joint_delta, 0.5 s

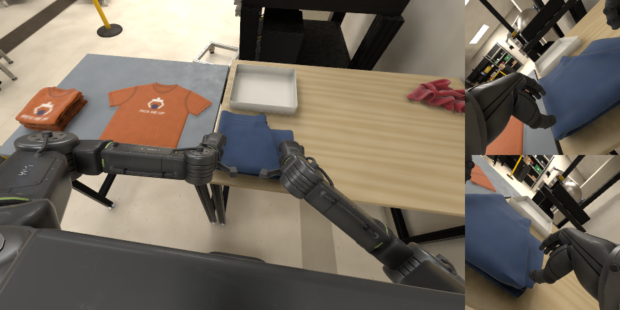R joints 18 33 -51 126 -9 -81 59, 459 -101 122, 26 0 -97, 97 -1 26, 43, tips 13 12 104, 18 68 106, 3 67 105, -10 68 102, -23 69 92. L joints 55 43 -93 126 1 -80 90, 458 96 121, 26 -1 -97, -97 4 -26, 44, tips 13 -11 104, 18 -67 105, 3 -68 105, -11 -68 102, -23 -69 92. Torso joints 795. Base. Head 8 58. Camera 121 10 651, 52 7 -85, 14 -99 0

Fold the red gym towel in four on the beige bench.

R500502501498502504501499t500500500i500500500m500500500r500500500l499500500 L501496500497501498499501t500500500i500499500m500500500r500500500l500500500 B512468495 E501500
